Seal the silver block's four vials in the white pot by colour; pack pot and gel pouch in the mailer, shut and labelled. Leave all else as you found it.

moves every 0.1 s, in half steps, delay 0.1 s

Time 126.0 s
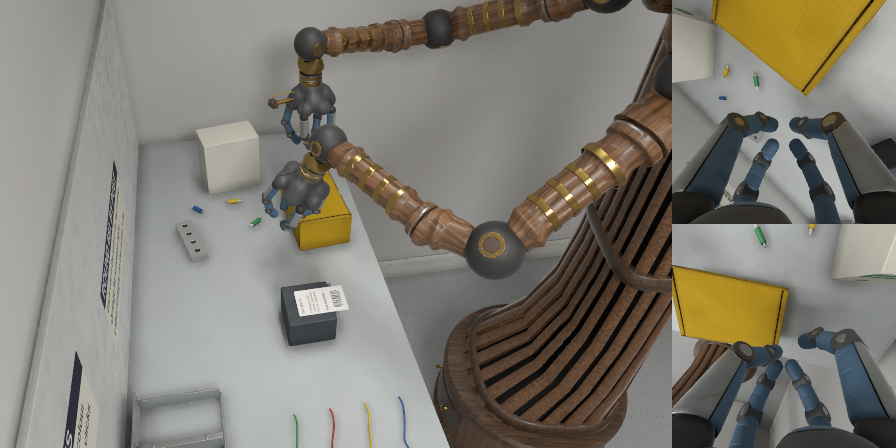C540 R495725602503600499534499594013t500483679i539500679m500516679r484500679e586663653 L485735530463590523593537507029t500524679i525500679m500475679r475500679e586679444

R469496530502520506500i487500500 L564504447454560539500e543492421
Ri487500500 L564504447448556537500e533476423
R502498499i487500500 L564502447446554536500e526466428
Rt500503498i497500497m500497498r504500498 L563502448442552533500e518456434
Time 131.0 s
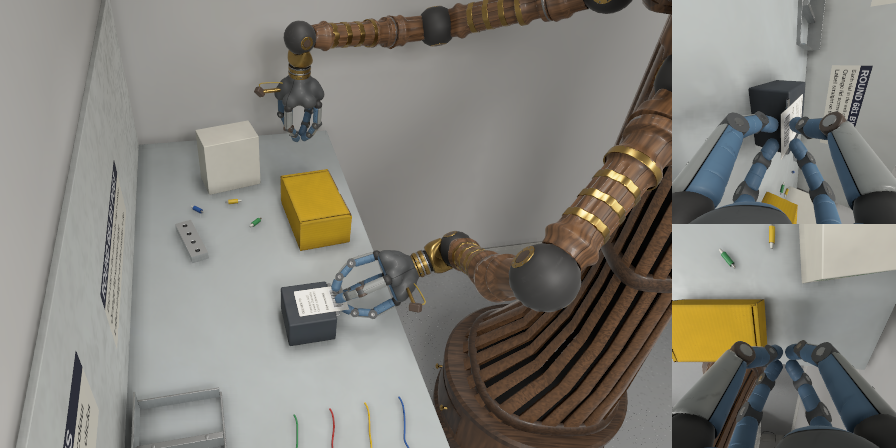C540 R489725608500600500547500589013t500484679i516500679m500516679r483500679e584660652 L520754481410538479490435425029t500524679i525500679m500475679r475500679e596665414

Lt500494500m500505500r506500500
Lt500494500i495500500m500506500r506500500
Lt500495500i495500500m500505500r506500500
Lt500494500i495500500m500506500r506500500
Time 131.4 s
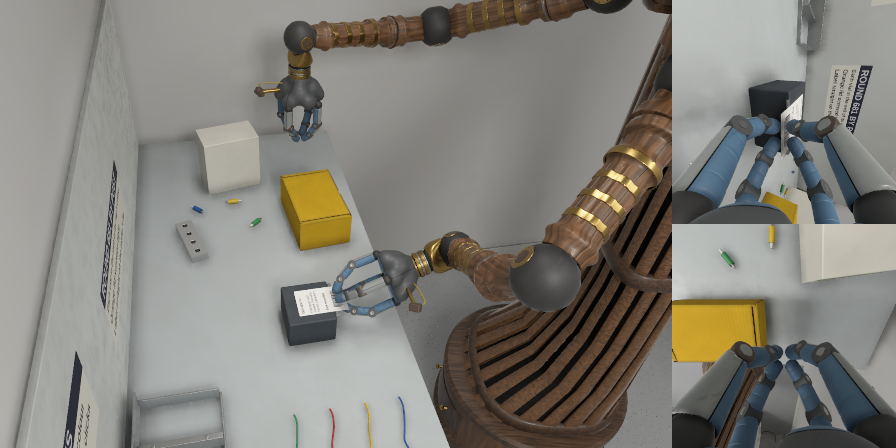C540 R489725608500600500547500589013t500484679i516500679m500516679r483500679e584660652 L520754481410538479490435425017t500518679i520500679m500481679r481500679e596665414

Lt500494500i495500500m500506500r506500500
Lt500499500i495500500m500506500r507500500
Li495500500m500506499r502500499
Lm500501499
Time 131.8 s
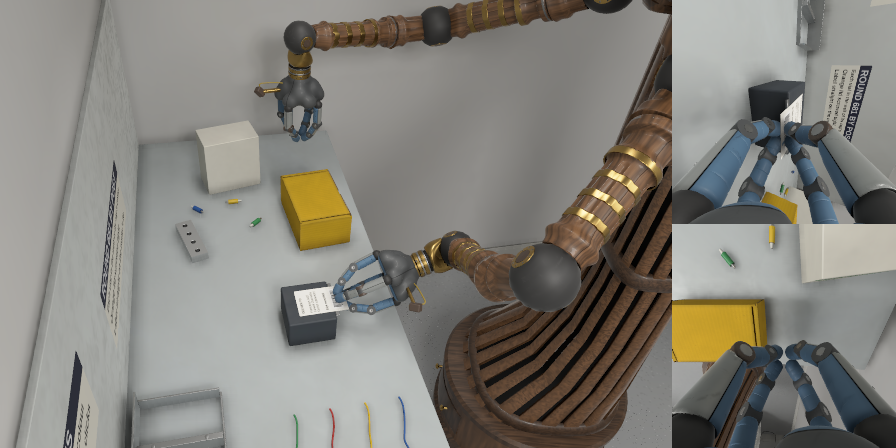C540 R489725608500600500547500589013t500484679i516500679m500516679r483500679e584660652 L520754481410538479490435425008t500513680i515500679m500486680r486500681e596665414

Lt500492497i494500496m500507496r509499495
Lt500488495i489500493m500512493r514499493
Lt500489495
Li488501493m500513493r515499492
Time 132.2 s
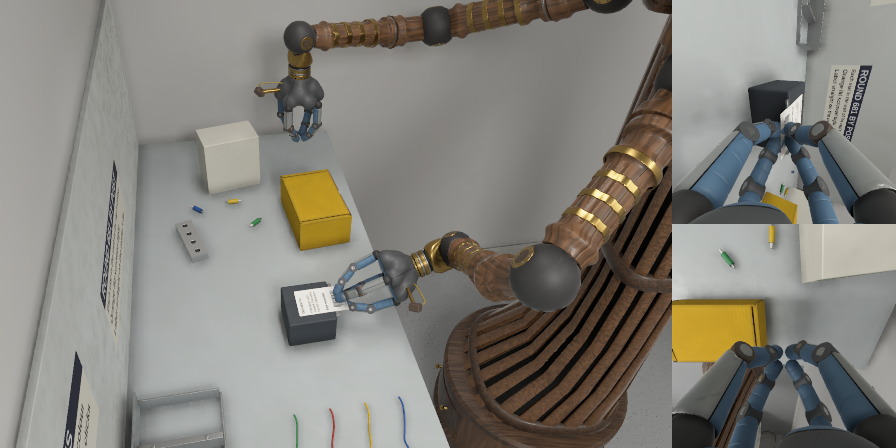C540 R489725608500600500547500589013t500484679i516500679m500516679r483500679e584660652 L519754481410537479490435425005t500512680i512499679m500488680r487501680e595665414

Lt500490494i487501492m500514492r516499491
Lt500488493i486501491m499516490r518499489
Lm499515491
Lr517498490
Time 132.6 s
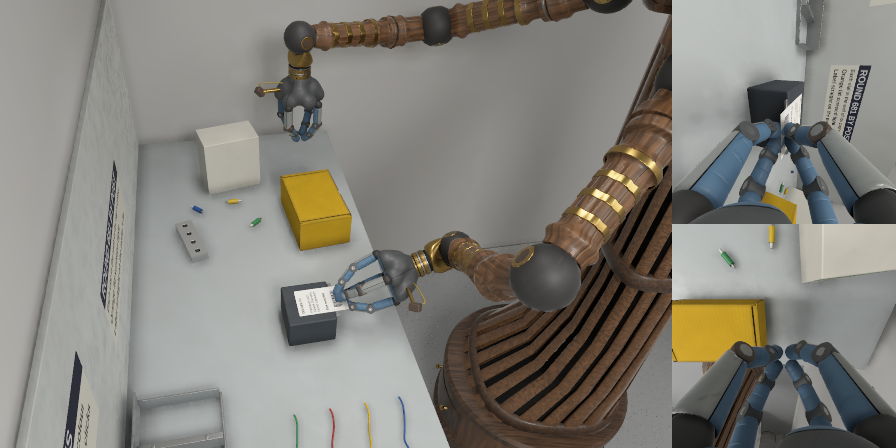C540 R489725608500600500547500589013t500484679i516500679m500516679r483500679e584660652 L519754481409537479490435425003t500511679i512500678m500489679r488501680e595665414

hold
R506506484 L504498500
R514520457 L507490501
R522530439 L512482502
